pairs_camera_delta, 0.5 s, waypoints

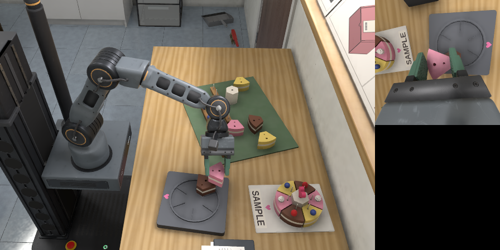R 87 135 1088, 0 99 13, -100 0 0, 46. Base. Camera 1002, 0 -70 -72

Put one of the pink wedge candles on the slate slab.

position x=-19 y=+38 z=-26 rotation rx=-1.0 ry=+6.0 rz=+6.2 grip=-5 | base forward=+0 left=+0 turn_left=+0.0
